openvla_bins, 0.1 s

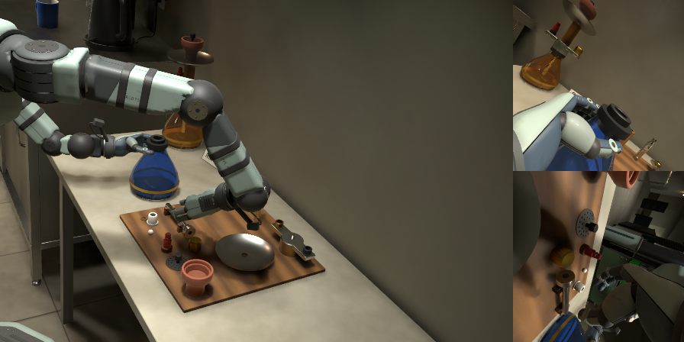R -161 96 1370, -45 11 89, -85 25 -46, 43, tips 12 11 105, 20 67 105, 5 67 105, -9 34 55. L -270 -61 1553, 91 30 -30, -40 38 -83, 46, tips 14 -5 104, 18 -62 105, 5 -65 105, -9 -72 102. Base. Camera 834, 15 -87 -46

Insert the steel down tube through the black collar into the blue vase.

128 129 128 128 128 128 138 128 128 128 128 128 128 128 128 128 128 128 128 128 128 128 128 128 128 98 128 128 128 128 128 128 128 128 128 128 128 128 128 128 128
